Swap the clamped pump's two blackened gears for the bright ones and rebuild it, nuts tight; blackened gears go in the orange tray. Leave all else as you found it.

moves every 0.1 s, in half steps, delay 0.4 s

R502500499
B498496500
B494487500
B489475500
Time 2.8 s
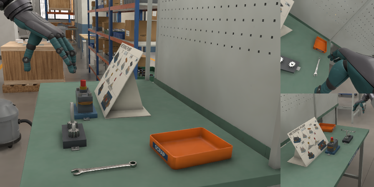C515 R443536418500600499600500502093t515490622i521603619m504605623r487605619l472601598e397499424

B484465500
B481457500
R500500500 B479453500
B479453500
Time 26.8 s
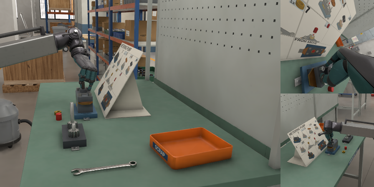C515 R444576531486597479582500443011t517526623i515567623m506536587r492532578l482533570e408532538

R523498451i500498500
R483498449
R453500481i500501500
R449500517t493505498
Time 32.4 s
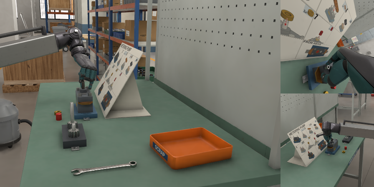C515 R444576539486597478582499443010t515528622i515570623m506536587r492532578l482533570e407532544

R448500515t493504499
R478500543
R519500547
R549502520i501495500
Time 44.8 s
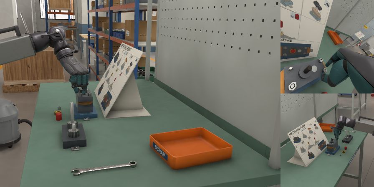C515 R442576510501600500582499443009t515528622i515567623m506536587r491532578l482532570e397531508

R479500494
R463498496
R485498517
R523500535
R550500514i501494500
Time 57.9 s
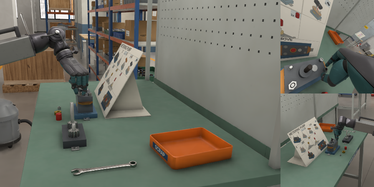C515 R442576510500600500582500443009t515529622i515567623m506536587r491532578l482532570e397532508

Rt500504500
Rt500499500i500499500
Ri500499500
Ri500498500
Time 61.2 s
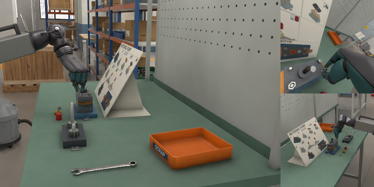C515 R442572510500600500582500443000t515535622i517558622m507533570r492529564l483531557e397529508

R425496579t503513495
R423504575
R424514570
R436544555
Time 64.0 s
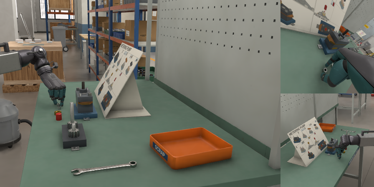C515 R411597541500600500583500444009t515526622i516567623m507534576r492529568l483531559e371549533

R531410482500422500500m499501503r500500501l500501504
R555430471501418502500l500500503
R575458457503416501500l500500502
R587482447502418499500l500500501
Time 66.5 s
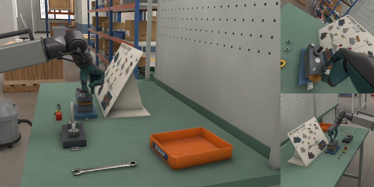C515 R452576511501600500536500593009t515528622i515567623m506536587r491531578l482532570e421532476

R542498530i500498500
R552500492
R528500455
R498502439
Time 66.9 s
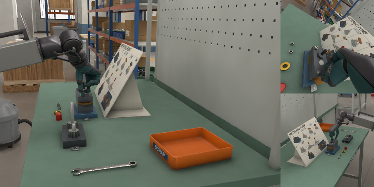C515 R448576514501600500536500593009t515528622i515568623m506536587r491531578l482532570e417532477

R462500465t496504499
R450500504t499501500
R471500543
R507498553i501493499
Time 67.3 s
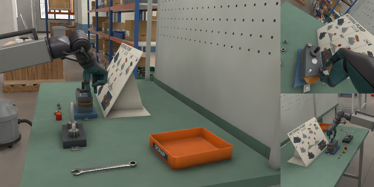C515 R454576512501600500537500593012t518525622i515567623m506536587r491531578l482532570e424532477

R542498530i500498500
R552500492
R529500457i500501500
R494500441t494508498
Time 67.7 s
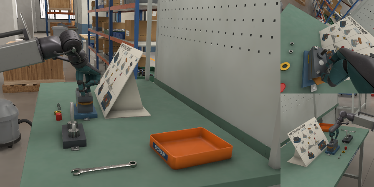C515 R448576512501600500537500593009t515528622i515568623m506536587r491531578l482532570e417532477

R461500466
R450500504t500501500
R473500542
R507498553i501492500
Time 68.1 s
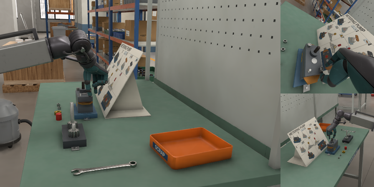C515 R454576511501600500537500593010t515527622i515567623m506536587r491531578l482532570e425532477

R540500531i500498500
R552500492
R529500457
R497500442t492507498
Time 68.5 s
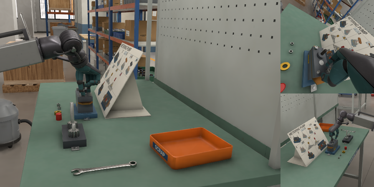C515 R448576514501600500536500593009t515528622i515568623m506536587r491531578l482532570e417532477

R461500466
R450500504t500501500
R472500540
R507498553i501493499
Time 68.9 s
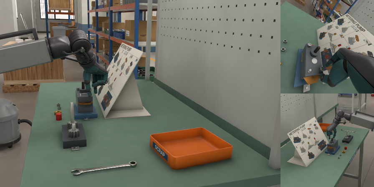C515 R454576511501600500537500593010t516527622i515567623m506536587r491531578l482532570e424532477

R542500530i500498500
R552500492
R529500457i500501500
R497500442t492507498
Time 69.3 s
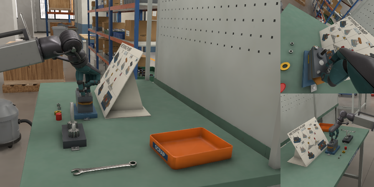C515 R448576514501600500536500593009t515528622i515568623m506536587r491531578l482532570e417532477

R462500465t497503499
R449500503
R470500542t501500500
R508498555i501492500
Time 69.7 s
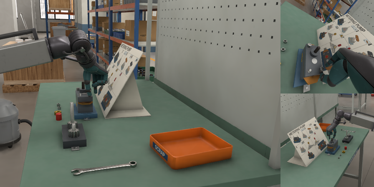C515 R455576512501600500536500593011t517525623i515566623m506536587r491531578l482532570e424532477

R542498530i500498500
R552500492
R531500456
R497500442t492507499
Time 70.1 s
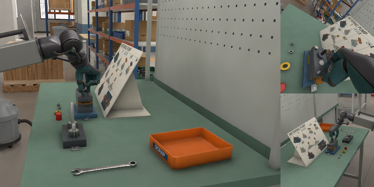C515 R448576514501600500536500593009t515528622i515568623m506536587r491531578l482532570e417532477

R461500466t497503499
R449500503t499501500
R472500540
R507500553i501493499
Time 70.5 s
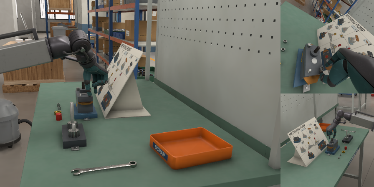C515 R454576511501600500537500593010t516527622i515567623m506536587r491531578l482532570e424532477

R540500531i500498500
R552500492t501500500
R529500457t497503499i500501500
R496500443t494508498
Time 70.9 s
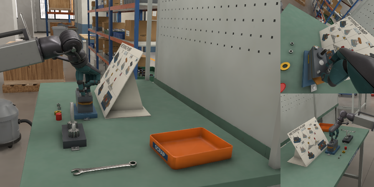C515 R448576514501600500536500593009t514528622i515568623m506536587r491531578l482532570e417532476

R461498466t498503499
R451498502
R472500540
R508500555i501492499
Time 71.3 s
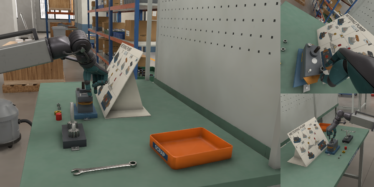C515 R454576511501600500536500593010t516527622i515566623m506536587r491531578l482532570e424532477

R541500533t500499500i500498500
R552500492
R529500454
R496500440t493508499
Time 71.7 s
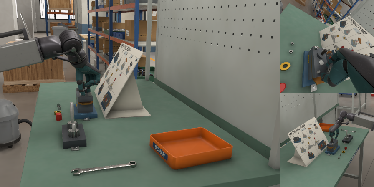C515 R448576514501600500536500593009t515529622i515568623m506536587r491531578l482532570e417532476

R462500465
R450500500t500501500
R460500512
Ri501491499
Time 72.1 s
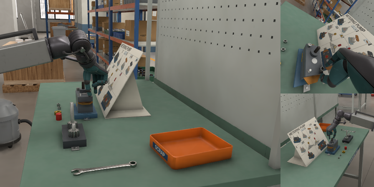C515 R455576512501600500536500593012t516525622i515567623m506536587r491531578l482532570e424532477

hold
Ri500499500
Ri500501500
hold
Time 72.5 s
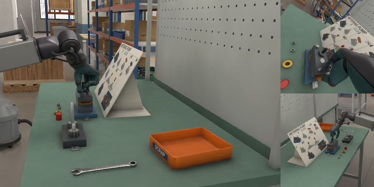C515 R447576510501600500537500593010t515528622i515570623m506536587r491531578l482532570e416532474

R507500514i500501500
R517500544
R533500543
R553498511
R543498471
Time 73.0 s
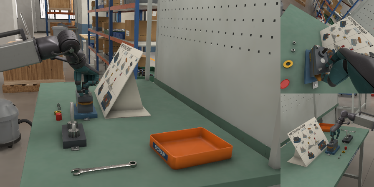C515 R446576510501600500536500593008t515528622i515566622m506536587r491531578l482532570e416532474

R513500443t494507499
R477502451
R451500484
R459498522t501500500
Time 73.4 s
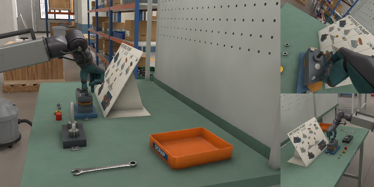C515 R452576516500600499536501593015t520522623i515567623m506536587r491531578l482532570e423532480

R488500554t500499500i501492500
R525500546
R553500511i500499500
R542498472
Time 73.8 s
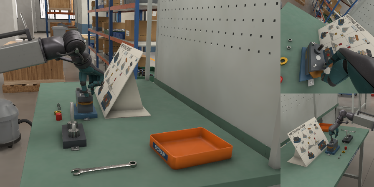C515 R450576508501600500537499593012t514529622i514574623m506536587r491531578l482532570e419532474

R513500443t494507498
R477500451
R451500484t500502500
R459500522
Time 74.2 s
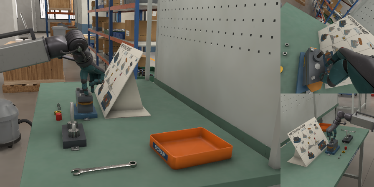C515 R452576516500600499536500593014t520522623i515567623m506536587r491531578l482532570e423532480

R487500552
R525498546i500496500
R553500511i500499500
R542500472
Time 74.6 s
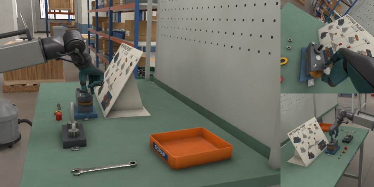C515 R451576508501600500537499593010t515528622i515570623m506536587r491531578l482532570e419532474

R513500443t494506498
R477500451t495506498
R451500484t499501499
R461500524
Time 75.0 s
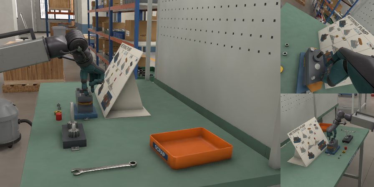C515 R452576516501600499536500593014t521523623i515567623m506536587r491531578l482532570e423532480

R487500552
R525498546i501496500
R553500511i500499500
R542500472
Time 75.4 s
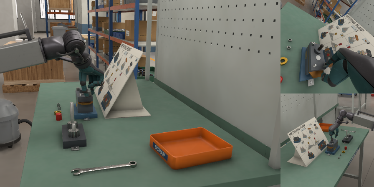C515 R450576508501600500537499593012t514529622i514574623m506536587r491531578l482532570e419532473

R513500443t495507499
R477500451t497506499
R451498484t499502500
R459500525
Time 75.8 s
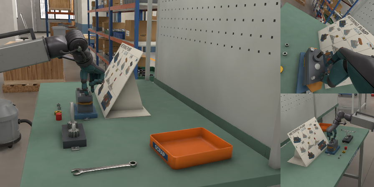C515 R451576516501600499536500593012t518525622i515567623m506536587r491531578l482532570e423532480

R487500552t500499500
R525498546
R553500511
R542500472
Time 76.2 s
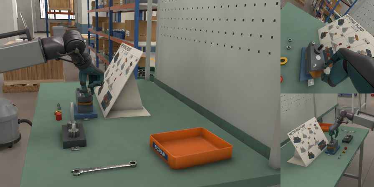C515 R450576508501600500537499593012t515529622i514574623m506536587r491531578l482532570e419532473

R513500443t495507499
R477500451t497506499
R451500484t500502500
R459500525
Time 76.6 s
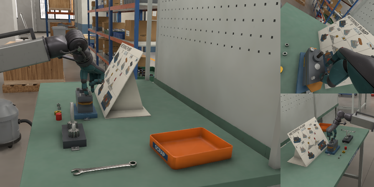C515 R451576516501600499536500593012t518525622i515567623m506536587r491531578l482532570e423532480

R488500554
R525498546
R553500511
R542500472
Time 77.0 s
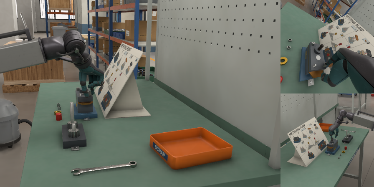C515 R451576508501600500537499593010t515529622i515570623m506536587r491531578l482532570e419532473

R513500443t493505499
R477500451t496505499
R450500483t499501500
R459500522
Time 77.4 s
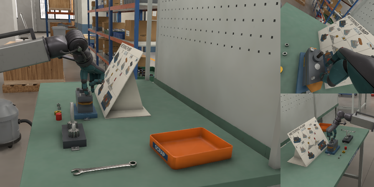C515 R452576516500600499536500593013t522524623i515567623m506536587r491531578l482532570e423532480

R489500553
R527498547
R551500512
R544498480
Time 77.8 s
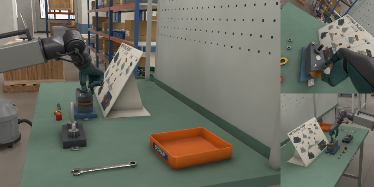C515 R451576508501600500537499593010t515528622i515570623m506536587r491531578l482532570e419532474

R522496464
R494496473t497507498
R477498491t499502499
R477500501
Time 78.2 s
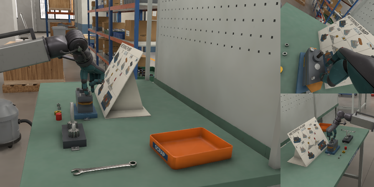C515 R451576516501600499536500593011t518526623i515567623m506536587r491531578l482532570e423532480

Rt501499500
hold
hold
Rt500503500i501496499
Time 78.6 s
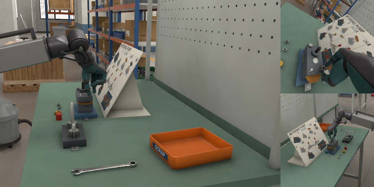C515 R453576512501600500536500593008t514529622i515567623m506536587r491531578l482532570e422531476

Rt500504500i501494499
Rt500504500i501497499
Rt500504500i500502500
Rt499504500
Rt500504500i499504501
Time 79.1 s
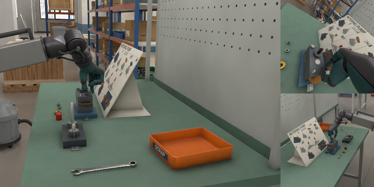C515 R451576512501600500536500593008t515528622i515566623m506536587r491531578l482532570e421532477

Rt500504500i499503501
Rt500504500i499501500
Rt500499500i500497500
hold
